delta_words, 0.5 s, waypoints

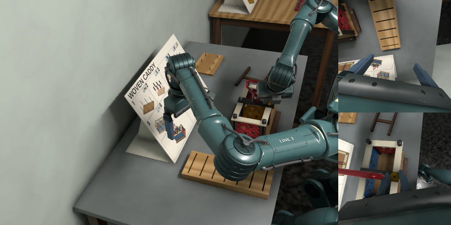R 294 828 1042, 3 86 52, 100 0 -5, 24. L -9 740 837, 0 100 0, -70 0 -72, 110. Base. Camera 954, -5 63 77, 100 8 0

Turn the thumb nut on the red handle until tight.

R up 1 ccw 22 open 15 L right 1 up 1 B500500500
